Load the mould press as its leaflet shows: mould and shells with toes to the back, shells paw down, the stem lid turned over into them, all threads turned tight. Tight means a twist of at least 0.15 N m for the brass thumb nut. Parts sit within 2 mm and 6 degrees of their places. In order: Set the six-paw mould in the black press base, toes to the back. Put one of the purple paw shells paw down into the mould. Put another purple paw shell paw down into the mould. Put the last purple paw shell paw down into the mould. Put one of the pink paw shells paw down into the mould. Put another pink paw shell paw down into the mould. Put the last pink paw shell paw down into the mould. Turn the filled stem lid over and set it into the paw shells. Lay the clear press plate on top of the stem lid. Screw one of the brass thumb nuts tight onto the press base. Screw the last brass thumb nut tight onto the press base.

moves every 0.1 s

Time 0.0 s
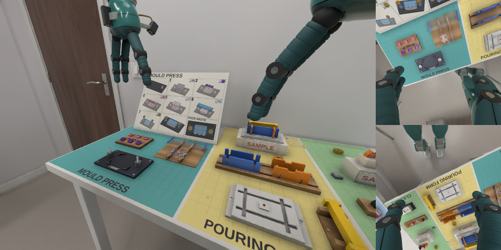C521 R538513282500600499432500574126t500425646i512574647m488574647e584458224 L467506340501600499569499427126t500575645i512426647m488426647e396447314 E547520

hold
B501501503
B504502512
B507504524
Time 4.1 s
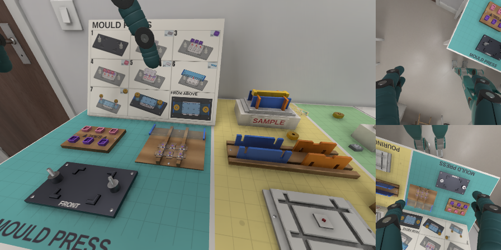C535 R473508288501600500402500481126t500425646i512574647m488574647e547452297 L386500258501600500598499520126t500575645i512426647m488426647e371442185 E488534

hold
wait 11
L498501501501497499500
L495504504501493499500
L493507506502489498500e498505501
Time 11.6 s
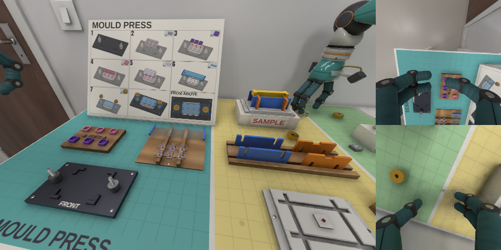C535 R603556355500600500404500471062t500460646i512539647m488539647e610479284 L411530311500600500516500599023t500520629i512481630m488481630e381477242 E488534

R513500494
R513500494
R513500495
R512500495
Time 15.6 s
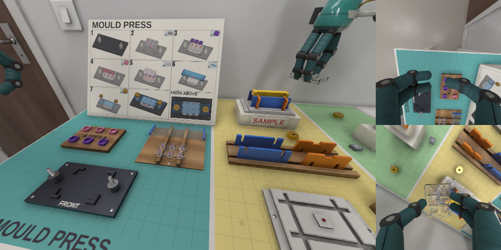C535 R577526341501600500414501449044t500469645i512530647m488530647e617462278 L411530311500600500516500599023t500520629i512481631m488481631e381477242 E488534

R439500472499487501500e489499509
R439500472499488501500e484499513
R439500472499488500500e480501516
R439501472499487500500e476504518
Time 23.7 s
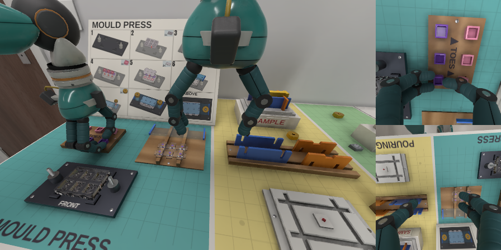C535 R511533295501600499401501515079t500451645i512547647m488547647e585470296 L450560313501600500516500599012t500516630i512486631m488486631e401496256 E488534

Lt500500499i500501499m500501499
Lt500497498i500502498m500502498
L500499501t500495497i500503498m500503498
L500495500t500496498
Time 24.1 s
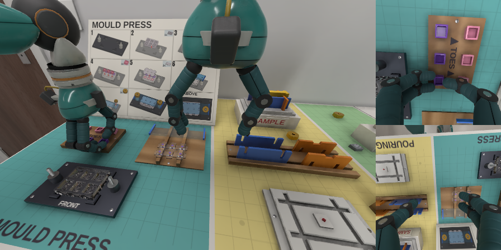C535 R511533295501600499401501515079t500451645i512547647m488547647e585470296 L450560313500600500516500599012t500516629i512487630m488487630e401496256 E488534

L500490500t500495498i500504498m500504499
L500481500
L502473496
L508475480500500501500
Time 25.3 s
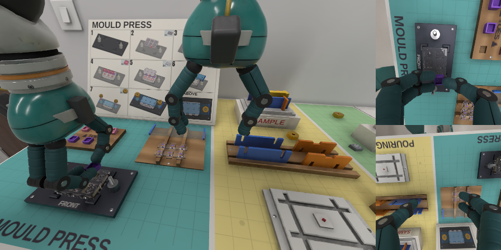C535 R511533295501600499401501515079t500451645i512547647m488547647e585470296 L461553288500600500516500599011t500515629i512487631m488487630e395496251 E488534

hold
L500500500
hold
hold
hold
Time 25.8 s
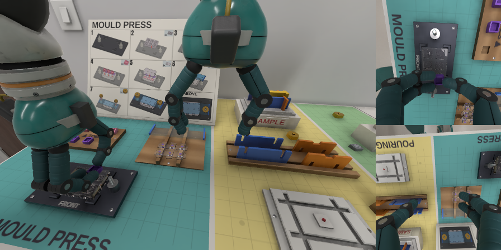C535 R511533295501600499401501515079t500451645i512547647m488547647e585470296 L461554288500600500516500599011t500516629i512487631m488487631e395497251 E488534

L501503500501500500500
L501506500
L501506500
L500505501
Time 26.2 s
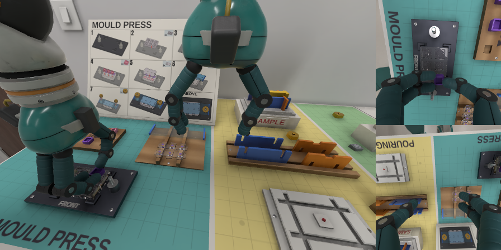C535 R511533295501600499401501515079t500451645i512547647m488547647e585470296 L461556288500600501516499599011t500516629i512487631m488487631e396498251 E488534

L500504500
L500504499
hold
L500502500
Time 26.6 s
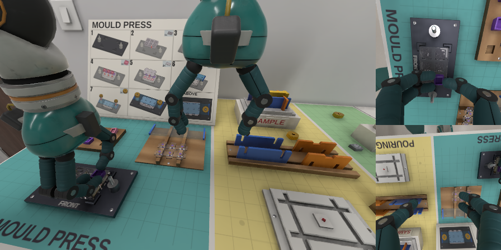C535 R511533295501600499401501515079t500451645i512547647m488547647e585470296 L461557288500600501516500599011t500516629i512487631m488487631e396498251 E488534

hold
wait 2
Lt500498499i500501499m500501499
Lt500500499i500501500m500501500
Lt500502500i500498500m500498500
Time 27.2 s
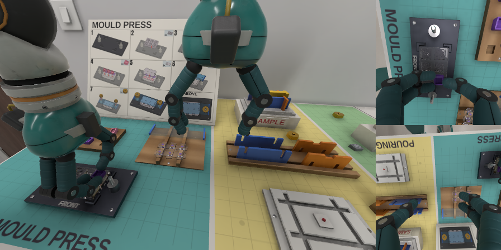C535 R511533295501600499401501515079t500451645i512547647m488547647e585470296 L461557288500600500516500599011t500516629i512487631m488487631e396498251 E488534

Lt500503500i500497500m500497500
Lt500504500i500495500m500495500
Li500495500m500495500
Lt500502500
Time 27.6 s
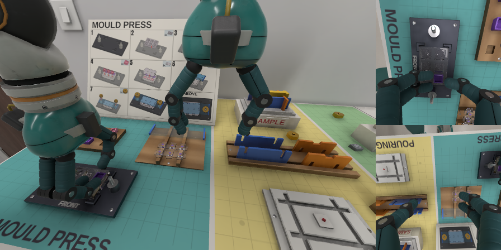C535 R511533295501600499401501515079t500451645i512547647m488547647e585470296 L461557288500600501516499599019t500519629i512483631m488483631e396498251 E488534

hold
hold
hold
L500494500
L499482501
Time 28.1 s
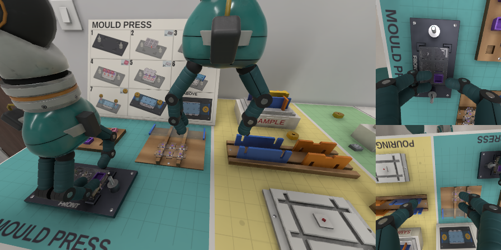C535 R511533295501600499401501515079t500451645i512547647m488547647e585470296 L461556288500600500516500599022t500520629i512481631m488481631e396498251 E488534

L492477510
L479482526
L470490539
L466495544
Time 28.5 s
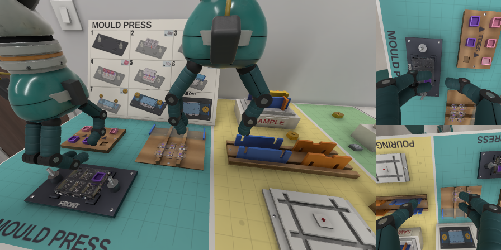C535 R511533295501600499401501515079t500451645i512547647m488547647e585470296 L453549298500600500516500599022t500520629i512481631m488481631e394492252 E488534

L467500542
L471505537500500500500
L480510526500500500500
L489516513
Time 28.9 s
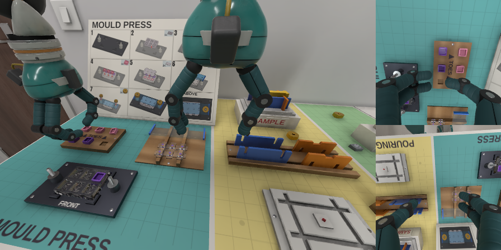C535 R511533295501600499401501515079t500451645i512547647m488547647e585470296 L441551313500600500516500599022t500520629i512481631m488481631e396490254 E488534

L497516504
hold
L500501500
hold
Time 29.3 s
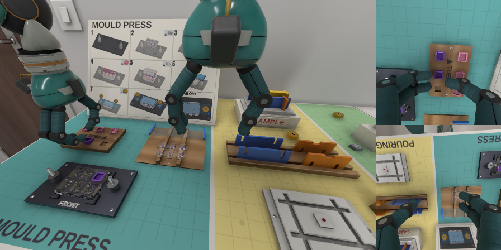C535 R511533295501600500401501515079t500451645i512547647m488547647e585470296 L440555315500600500516500599022t500520629i512481631m488481631e396492254 E488534

hold
L500506501
L500512501
L500514500
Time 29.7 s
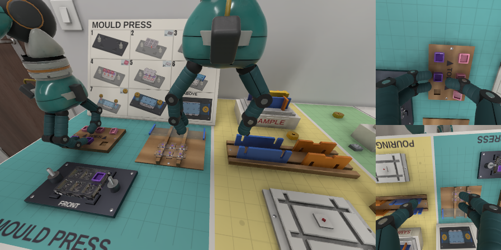C535 R511533295501600499401501515079t500451645i512547647m488547647e585470296 L440558315500600500516500599022t500520629i512481631m488481631e397493254 E488534

L500510500
L500506500
hold
Lt500501501
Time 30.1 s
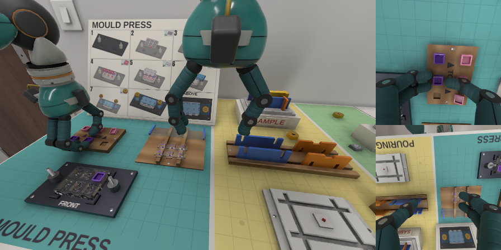C535 R511533295501600500401501515079t500451645i512547647m488547647e585470296 L440560315500600500516500599022t500520629i512481631m488481631e397494254 E488534

Lt500495501i500505500m500505500
Lt500494501
Li500506500m500505500
Lt500497500i500506500m500505500
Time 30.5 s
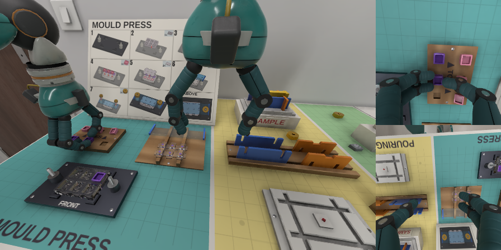C535 R511533295501600499401501515079t500451645i512547647m488547647e585470296 L440560315500600501516499599012t500515630i512486631m488485631e397494254 E488534

Lt500502499i500501499m500501499
Lt500500498i500502498m500502498
L500500500t500498498
L500495500t500497499i500502499
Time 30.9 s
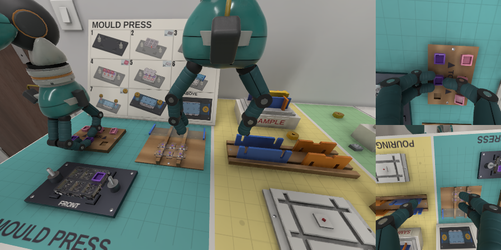C535 R511533295501600499401501515079t500451645i512547647m488547647e585470296 L440560315500600500516500599012t500516628i512487630m488487630e397494254 E488534

L500489500m500502500
L501479499
L503472495t500497499i500503499m500503500
L512475479t500496499i500504499m500503499
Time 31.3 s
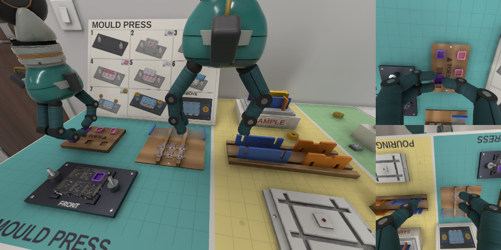C535 R511533295501600500401501515079t500451645i512547647m488547647e585470296 L441550313500600501516499599011t500515629i512487631m488487631e396490254 E488534

L523485462t500495498i500504498m500504498
L527494454i500505498
L527500454
L522507463
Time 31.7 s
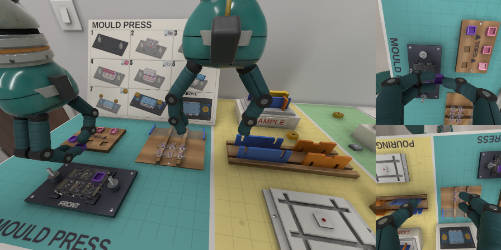C535 R511533295501600499401501515079t500451645i512547647m488547647e585470296 L453548294500600501516499599011t500515629i512487631m488487631e392491250 E488534

L515513475499501500500
L508516487
L503517495
L500511499
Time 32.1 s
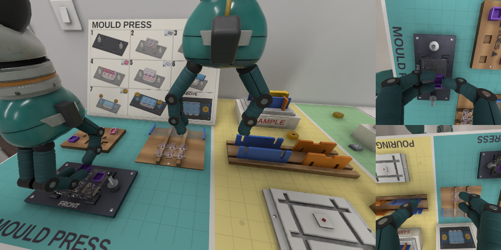C535 R511533295501600499401501515079t500451645i512547647m488547647e585470296 L456555289500600500517500599011t500515629i512487631m488487631e392495249 E488534

hold
hold
hold
L500501500500499500500
L500503500
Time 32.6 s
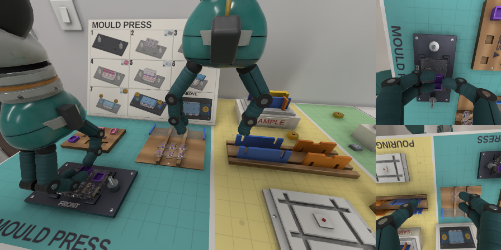C535 R511533295501600499401501515079t500451645i512547647m488547647e585470296 L455555289500600500516500599011t500515629i512487631m488487631e392496248 E488534

L500504500
L500504500
L500503500
L500502500
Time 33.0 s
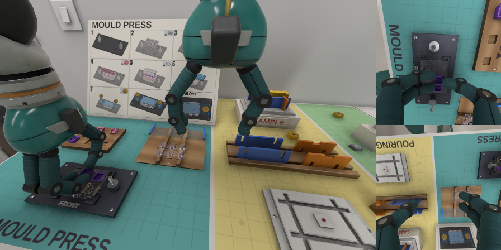C535 R511533295501600499401501515079t500451645i512547647m488547647e585470296 L455557289500600500516500599011t500515629i512487631m488487631e392497248 E488534

L500502500
hold
hold
hold
Lt500497499i500502499m500502499
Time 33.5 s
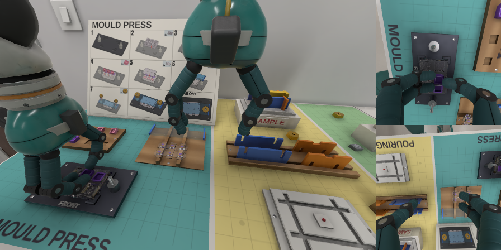C535 R511533295501600499401501515079t500451645i512547647m488547647e585470296 L455557289500600500516500599011t500515629i512487631m488487631e392497248 E488534

Lt500499500i500501500m500501500
Lt500502500i500498500m500498500
Lt500503500i500497500m500497500
Lt500505500i500495500m500495500
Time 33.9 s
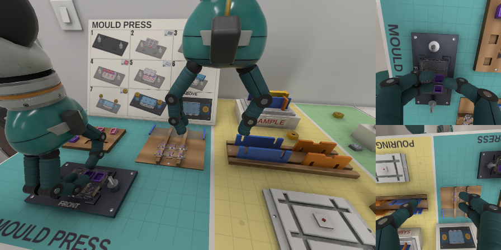C535 R511533295501600499401501515079t500451645i512547647m488547647e585470296 L455557289500600500516500599015t500517630i512485631m488485631e392497248 E488534

Li500495500m500495500
hold
hold
hold
hold
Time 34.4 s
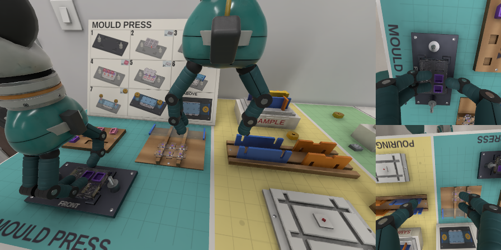C535 R511533295501600499401501515079t500451645i512547647m488547647e585470296 L455557289500600500516500599022t500520630i512481631m488481631e392497248 E488534

L500493501
L499480502
L490476511
L475483527
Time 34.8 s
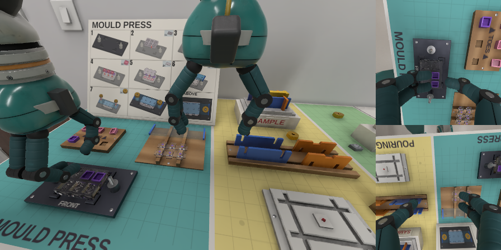C535 R511533295501600500401501515079t500451645i512547647m488547647e585470296 L452550292500600500516500599022t500520630i512481631m488481631e391493249 E488534

L463491540
L459497544
L461501542
L465505538
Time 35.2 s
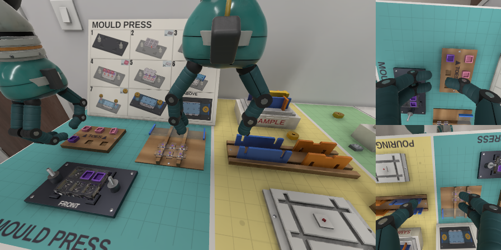C535 R511533295501600499401501515079t500451645i512547647m488547647e585470296 L436549311500600499516501599022t500520630i512481631m488481631e391489250 E488534

L474510528
L487517515
L496517505
hold
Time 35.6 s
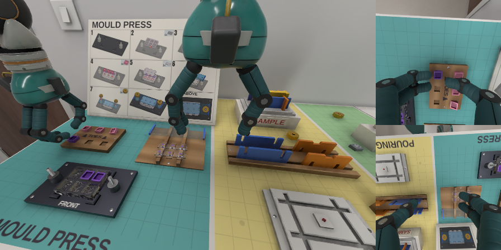C535 R511533295501600499401501515079t500451645i512547647m488547647e585470296 L430555316500600500516500599022t500520630i512481631m488481631e393490252 E488534

hold
hold
hold
L500507499
L501512499
